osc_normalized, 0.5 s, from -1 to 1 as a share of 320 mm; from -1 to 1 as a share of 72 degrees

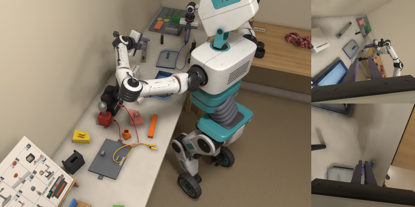R 553 -304 855, 3 3 -100, -82 -57 -4, 10. L 444 173 1095, 26 -83 -49, 0 -50 86, 33. Base. Camera -542 977 1928, 52 -46 -72, -66 -75 0

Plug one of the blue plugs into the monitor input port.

[-0.027, 0.228, 0.358, 0.072, -0.083, 0.209, 1.00, 0.010, -0.027, -0.015, 0.000, 0.000, 0.000, 0.49, 0.000, 0.000, 0.000]
